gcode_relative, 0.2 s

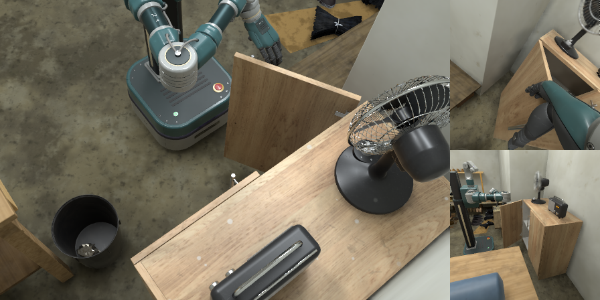R 361 92 767, -6 7 -100, 99 14 -5, 96, tips 15 -12 123, 21 106 124, 4 106 125, -13 107 122, -27 104 102. Camera 1000 -625 1973, -32 30 -90, 61 79 5

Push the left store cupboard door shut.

G91 G1 X14.4 Y-24.5 Z-1.4 A-0.2 B-1.2 C-0.8 S96.0
M100 (little) -0.4 1.5 -1.2
